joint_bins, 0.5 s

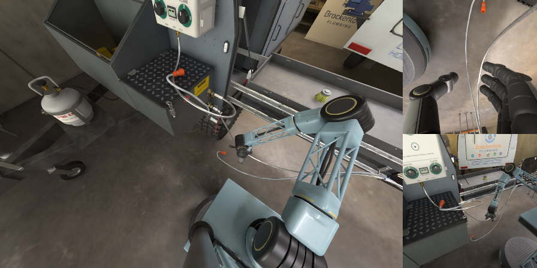R joints 1 73 39 121 69 -57 -66, 522 216 600, 24 -22 -94, 96 20 20, 51, tips 0 -39 176, 30 35 179, 0 36 178, -30 36 178. Torso joints 478. Base. Camera -6 244 1613, 41 31 -86, 61 -80 0

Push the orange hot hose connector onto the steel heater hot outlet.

128 127 128 128 129 128 128 87 128 128 128 128 128 128 128 128 128 128 128 128 89 128 128 128
